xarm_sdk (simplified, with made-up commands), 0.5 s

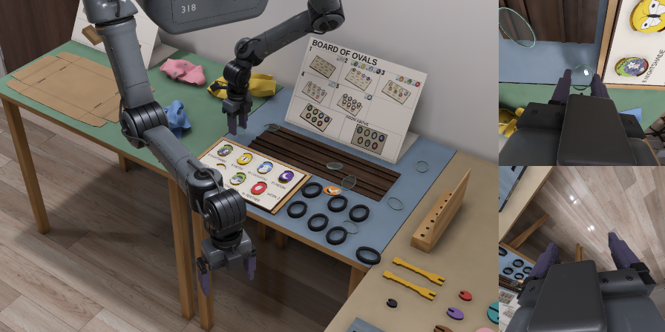R 536 -183 247, 0 0 -100, 0 -100 0, 94. L -220 184 45, -1 0 -100, 37 -93 0, 39. Base. Camera 1437 -554 1361, -70 33 -63, 43 90 0
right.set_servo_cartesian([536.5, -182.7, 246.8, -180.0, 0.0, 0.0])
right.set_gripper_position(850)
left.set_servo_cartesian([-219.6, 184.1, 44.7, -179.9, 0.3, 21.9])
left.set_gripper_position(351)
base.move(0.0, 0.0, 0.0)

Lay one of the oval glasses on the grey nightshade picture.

right.set_servo_cartesian([536.5, -183.0, 246.8, -180.0, 0.0, 0.0])
left.set_servo_cartesian([-192.0, 150.2, 62.8, -180.0, 0.2, -15.0])
left.set_gripper_position(298)
